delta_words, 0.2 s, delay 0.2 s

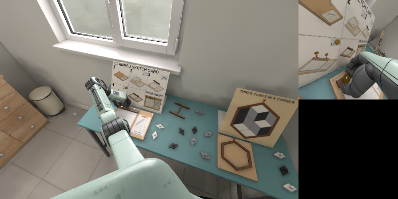R -197 700 576, 0 100 0, 98 0 17, 39, tips 19 27 148, 31 85 150, 8 85 149, -13 48 78. Base. Head 68 48. Camera 1500, 0 74 67, 100 0 0

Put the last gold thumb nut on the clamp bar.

R up 6 ccw 2 close 1t501501501i499500500m500501500r500500502 B500500500
